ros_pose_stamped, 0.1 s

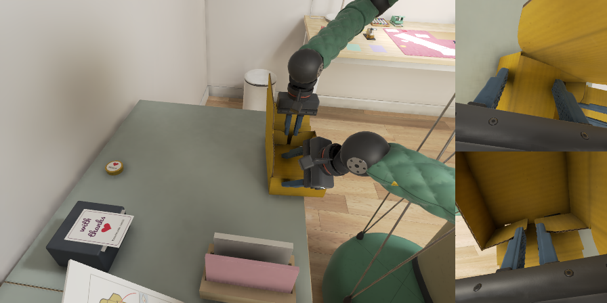R 533 -123 816, 0 0 -100, 100 8 1, 17. L 550 67 829, 60 -40 -69, 8 -83 55, 64. Base. Camera 637 595 1328, 10 -75 -65, -99 -14 2
right_pose: {position: {x: 0.5326, y: -0.1228, z: 0.8158}, orientation: {x: 0.678, y: 0.735, z: 0.003, w: 0.000}}
right_gripper: {position: 0.0169}
left_pose: {position: {x: 0.5498, y: 0.0675, z: 0.8294}, orientation: {x: 0.912, y: 0.125, z: 0.293, w: 0.260}}
left_gripper: {position: 0.0640}
base: {forward: 0.0000, left: 0.0000, turn_left: 0.000}

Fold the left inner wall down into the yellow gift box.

right_pose: {position: {x: 0.5322, y: -0.1247, z: 0.8087}, orientation: {x: 0.678, y: 0.735, z: 0.001, w: 0.001}}
right_gripper: {position: 0.0191}
left_pose: {position: {x: 0.5504, y: 0.0641, z: 0.8247}, orientation: {x: 0.925, y: 0.113, z: 0.292, w: 0.214}}
left_gripper: {position: 0.0610}
base: {forward: 0.0000, left: -0.0001, turn_left: 0.000}
